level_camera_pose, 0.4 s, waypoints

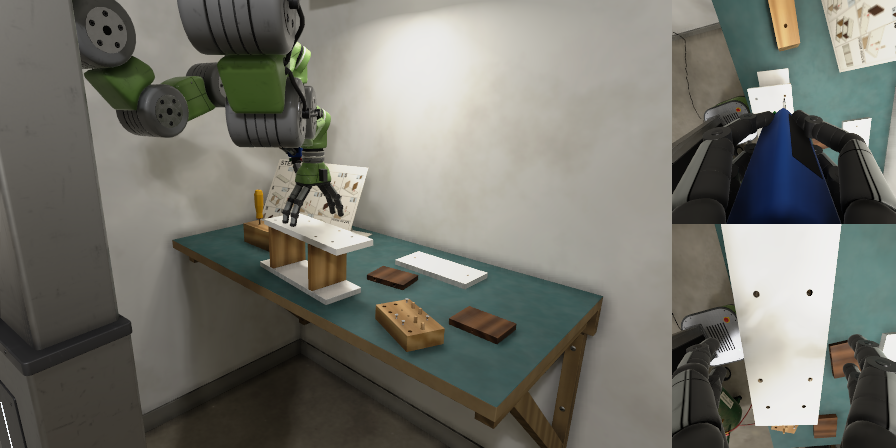R -59 307 1129, 0 100 0, 78 0 63, 126, tips 19 -79 144, 18 79 144, -18 79 144, -18 -79 144. L -115 144 1262, 0 100 -2, 86 1 51, 18, tips 21 15 144, 18 -18 145, -18 -17 145, -18 17 145. Base. Camera 503, 0 28 96, 100 0 0
R485577532500600500578500563126t500500500i500500500m500500500r500500500 L471536566500600498586501551018t500500500i500500500m500500500r500500500 B500500500

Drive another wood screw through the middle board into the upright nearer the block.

Ri500499501m500500499 L471540566500600499586501551003t498467480i498547468m498547466r498453467
